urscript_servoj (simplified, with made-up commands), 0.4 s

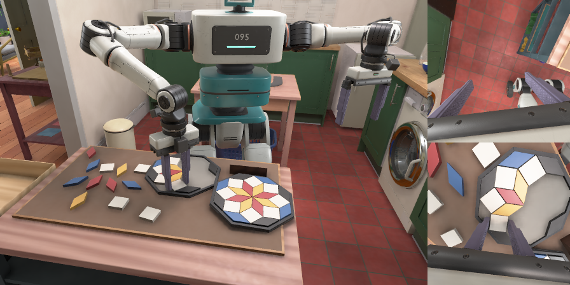R joints 100 43 -119 98 -85 67 23, 471 -231 32, 0 0 -100, -50 87 0, 47. L joints 114 81 -106 123 -82 95 -127, 350 360 166, 0 0 -100, 20 -98 0, 128. Torso joints 254. Base. Camera 1180 -199 545, -88 9 -48, 10 100 1
right: servoj([1.7454, 0.7462, -2.0781, 1.7142, -1.4914, 1.1741, 0.3998])
right: rq_move(162)
left: servoj([1.9972, 1.4157, -1.8477, 2.1450, -1.4355, 1.6537, -2.2154])
left: rq_move(0)
set_torso([0.254])
set_base([0.000, 0.000, 0.0000])

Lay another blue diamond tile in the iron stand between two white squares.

right: servoj([1.7941, 0.8438, -2.0685, 1.7541, -1.4798, 1.2166, 0.3210])
right: rq_move(180)
set_base([0.000, 0.000, -0.0003])
